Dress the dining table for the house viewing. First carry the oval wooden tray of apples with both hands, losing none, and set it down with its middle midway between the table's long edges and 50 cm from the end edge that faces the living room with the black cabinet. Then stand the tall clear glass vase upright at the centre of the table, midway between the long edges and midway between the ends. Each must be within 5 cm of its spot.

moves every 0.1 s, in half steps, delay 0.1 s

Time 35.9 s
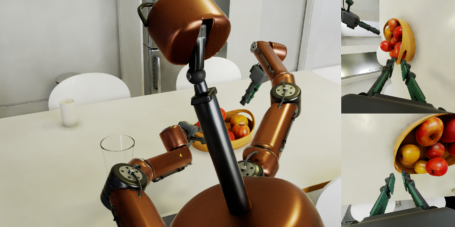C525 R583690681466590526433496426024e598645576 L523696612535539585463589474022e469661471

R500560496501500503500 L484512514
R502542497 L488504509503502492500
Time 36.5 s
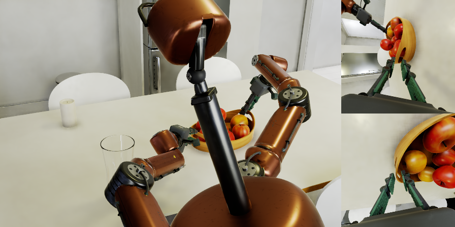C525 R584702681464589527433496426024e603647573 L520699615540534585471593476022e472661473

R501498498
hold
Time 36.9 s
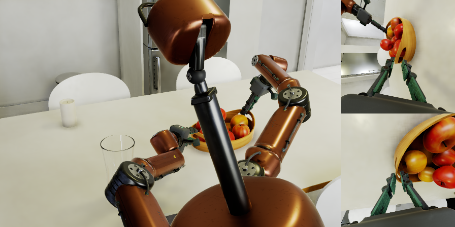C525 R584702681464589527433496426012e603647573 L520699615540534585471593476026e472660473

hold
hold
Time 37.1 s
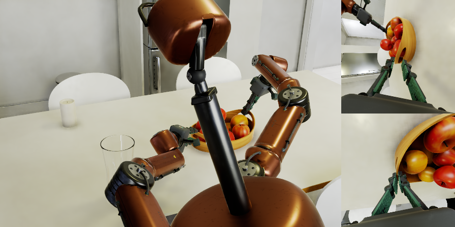C525 R584702681464589527433496426005e603647573 L520699615540535585471593476026e473660473

hold
L501498498
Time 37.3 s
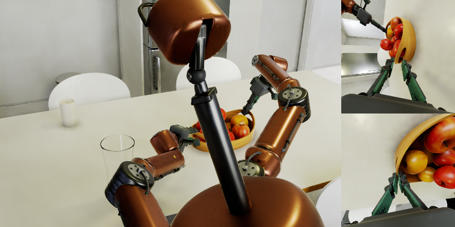C525 R584702681464589527433496426004e603647573 L520699615540535585471593476026e473660473

R494496491
R490496486
R484496481
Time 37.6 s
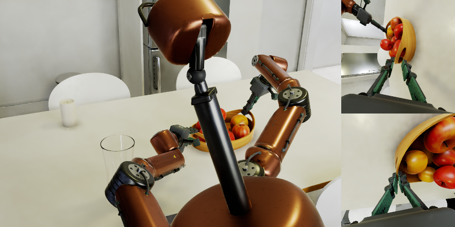C525 R584702681464589528433496426004e603647573 L520699615540535585471593476026e473660473

R479496477
R477496476499500502500
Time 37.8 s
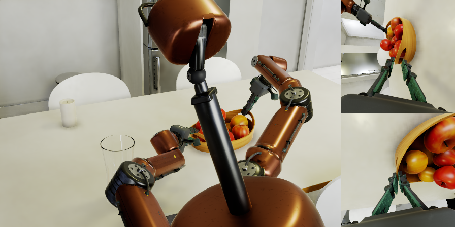C525 R584702680465589528433497426004e605647572 L520699615541535585471593476026e473660473

R478496479
L499498497
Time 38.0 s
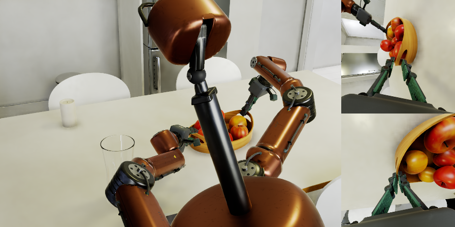C525 R582702678465589528433497426004e607646570 L520699615541534585471593476026e473660473

hold
R494496494
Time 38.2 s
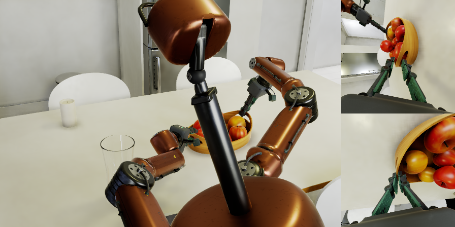C525 R580702677465589528433497426004e608646569 L520699615540535585471593476026e473660473

hold
hold
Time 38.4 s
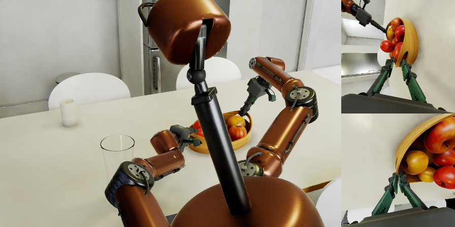C525 R580702677465589528433496426004e608646569 L520699615540535585471593476026e472660473

L501504506
L500506514500502500500
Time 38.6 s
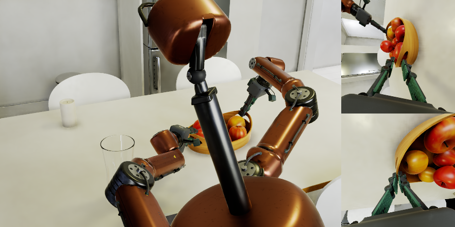C525 R580702677465589528433496426004e608646569 L520699615540535585471593476026e472660473

L504508524
L505506529
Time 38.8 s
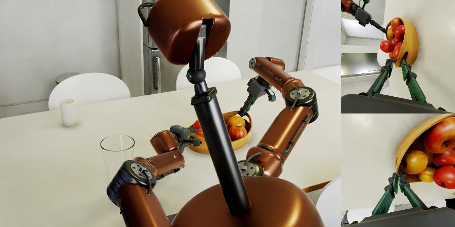C525 R580702677465589528433496426004e608646569 L520700616541535584471593476026e475659474

L508508529
L510506525
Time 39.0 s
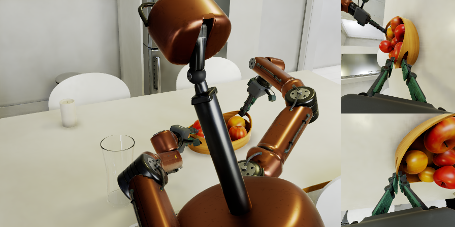C525 R580702677465589528433496426004e608645569 L521701618541535584470593477026e483656476

L511502516
hold
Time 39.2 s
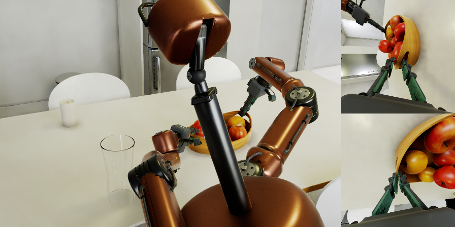C525 R580702677465589528433496426004e608646569 L521702621542535584470593476026e488658478

L503498502
hold
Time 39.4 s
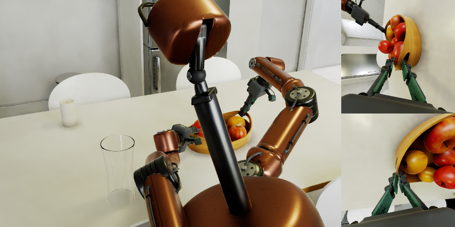C525 R580702677465589528433496426004e608646569 L522702622542535584470593476026e491659478

hold
hold
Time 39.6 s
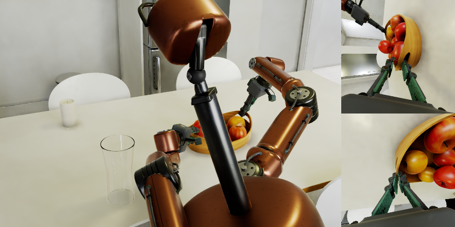C525 R580702677465589528433496426004e608646569 L522702622541535584470593476026e491659478

L499498497500500500474
hold
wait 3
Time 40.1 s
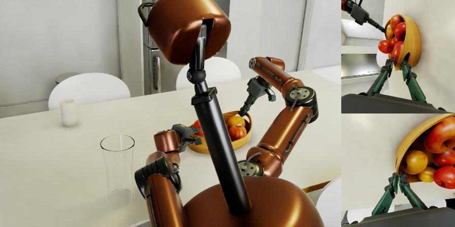C525 R580702677465589528433496426004e608646569 L522702622541535584470592476026e491659478

hold
hold
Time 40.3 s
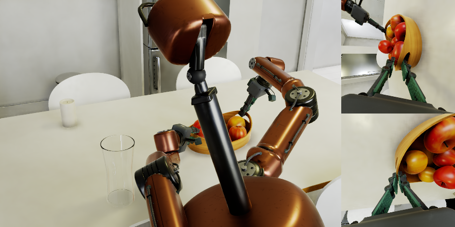C525 R580702677465589528433496426004e608646569 L522702622541535584470592476021e491659478

hold
hold
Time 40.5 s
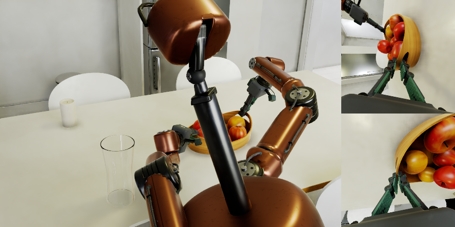C525 R580702677465589528433496426004e608646569 L522703622541535584470592476015e491659478

hold
R496492495 L501488498
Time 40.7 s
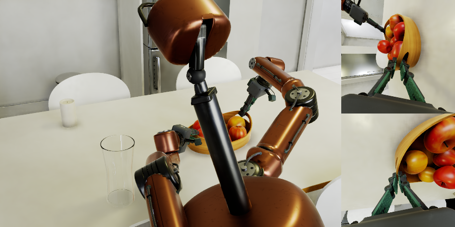C525 R580702677465589528433496426004e608646569 L522703622541535584470592476014e491659478

R496482495 L499480497
R496468495 L499468497
R496448495 L499448497
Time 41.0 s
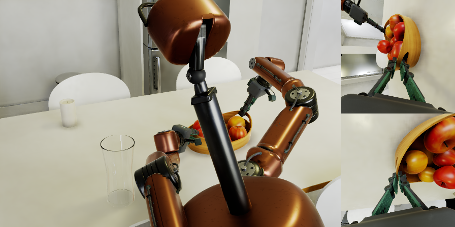C525 R580702677465589528433496426004e608645569 L522703622541536584470592476014e491659478

R497444493 L500444496
hold
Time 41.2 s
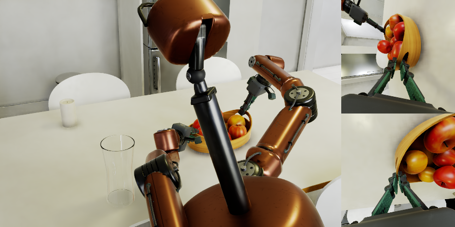C525 R580700677465590527433496426004e607645569 L522700622541536584470592475014e491657478

R498476496 L501474498
R498488496 L501484498
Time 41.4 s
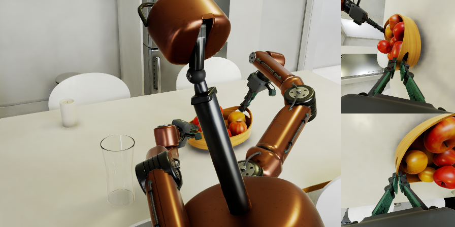C525 R580696677465590527433496426004e607644569 L522696622541536584470592476014e491655478

R499484494
hold
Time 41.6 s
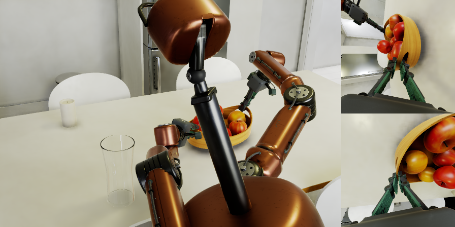C525 R580696677465590527433496426004e607644570 L522696622541536584470592475014e492655478

hold
R492488495501498503500 L494488494501498498500
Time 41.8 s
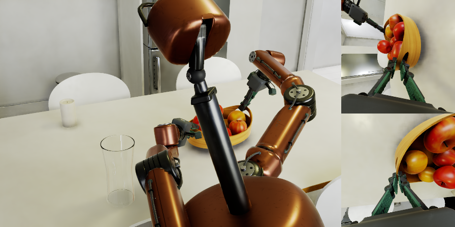C525 R580695677465590527433496426004e607644569 L522696622541536584470592476014e491654478

R481488493501496503500 L489486488501496498500
R465478488501492503500 L479478477501492498500
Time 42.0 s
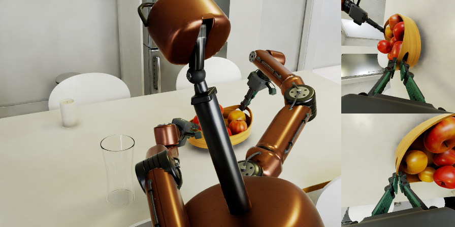C525 R580695677465590527433496426004e607644569 L522696622541536584470592476014e491654478

R451464481502490501500 L472466466501490498500
R438442478502488501500 L465442457501488498500
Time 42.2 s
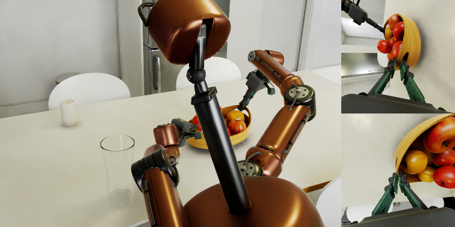C525 R578695677465590527434496425004e607644569 L520696621539536585470592475014e488652477

R428422476501486503500 L460420451501488498500
R419402475500484504500 L453394450504488498500
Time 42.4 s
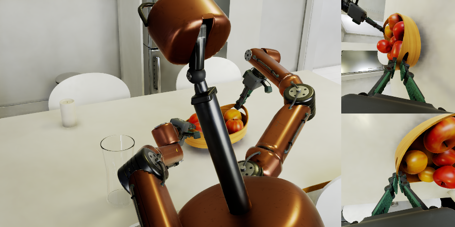C525 R574692676465590526436497423004e606643569 L518694618536536586471592473014e478652474

R417388474500484504500 L452380449504488498500
R419380475501486506500 L451374451504490498500
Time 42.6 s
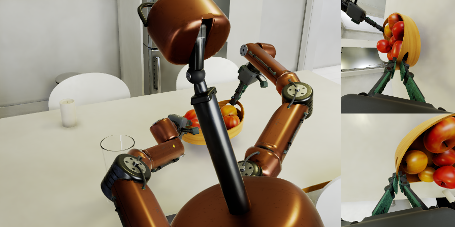C525 R567685674464590524439497421004e604642571 L514687614532537587472592472014e469654470

R419378475502486504500 L450372455504490498500e458428453
R417380474502486504500 L447374456504490498500e468418452
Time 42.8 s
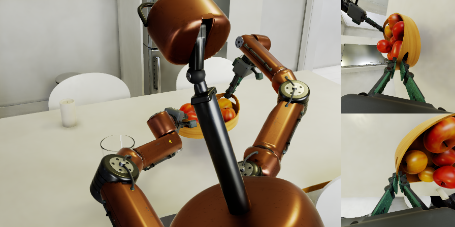C525 R562678673463590523442496419004e600641573 L511680611530536588473592471014e463650466

R411386473501486503500 L444382454503488499500e471420449
R399406470500486504500 L433398449503488499500e462434444
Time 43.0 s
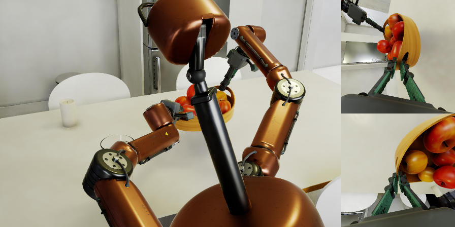C525 R554667671462590521445497416004e596640575 L505668607526536590474592471014e460644462

R386430467500484504500 L423422445503486499500e453454443
R376456465500484504500 L412450445503486499500
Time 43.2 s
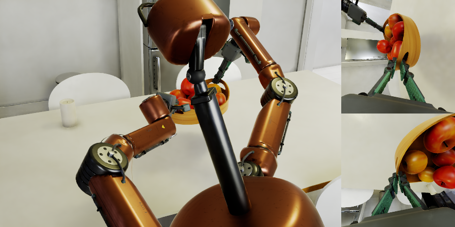C525 R546658669461590520449497414004e589641579 L500660603523536590475592469014e458638458

R369474464501486503500 L403468444504488498500
R366486462501486503500 L396482447504490498500
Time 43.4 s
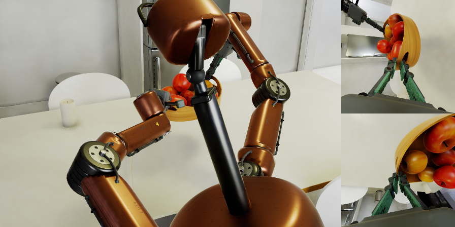C525 R536655667460590518453496412004e584642581 L493656599519536591476592468014e453635453

R363490462501488503500 L390486450504490498500e442502438
R363492462500490504500 L386488453503492499500
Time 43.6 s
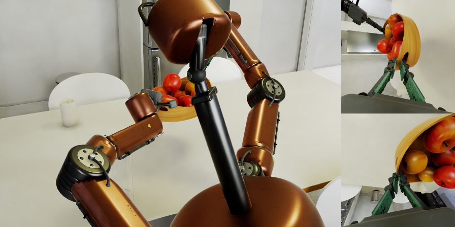C525 R528654665460590517455496411004e580643583 L487655596516536592477592468014e448636448

R365490463500492504500 L384486456503492499500
R365490463 L377486459
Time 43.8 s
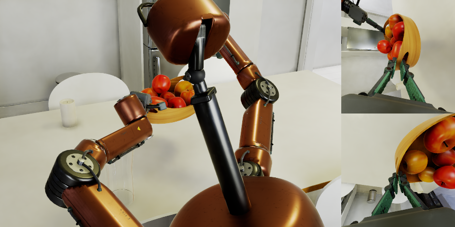C525 R514654662459590515458497409004e575644585 L475656592513536592479592467014e444635443

R365490463 L372486463
R366490466e415508511 L366486469
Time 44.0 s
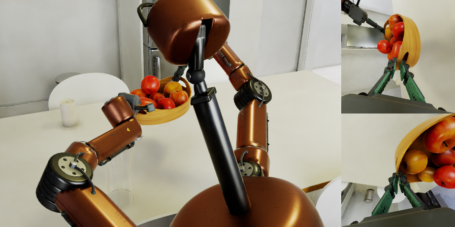C525 R503654660458590515460496408004e569646587 L465656588512536593479592467014e440634439

R367490467 L363484474
R372490470501502503500 L363482478502500501500
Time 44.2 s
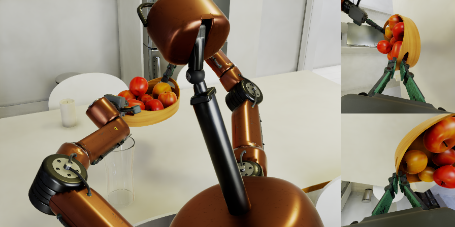C525 R491654657458590515460496408004e561647588 L454656586512536593479592467014e439633435

R377494471501504503500 L362486483502504501500
R382508474501506503500 L362502487503506499500
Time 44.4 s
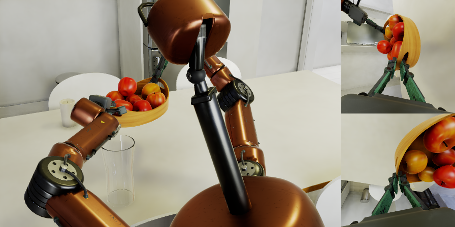C525 R481654655458590515460496409004e554647588 L443655584512536593479592467014e436634433

R391524475501508503500 L369520492504508498500
R407550480501508503500 L386548495504506498500
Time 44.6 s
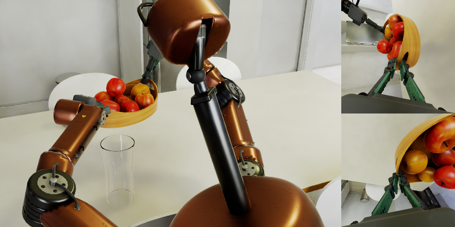C525 R470655654459590516458497409004e546648588 L432656583514537592478592467014e433643433

R422576482499508502500 L401572497503506499500
R440600486499506502500e517540511 L423598499503504499500
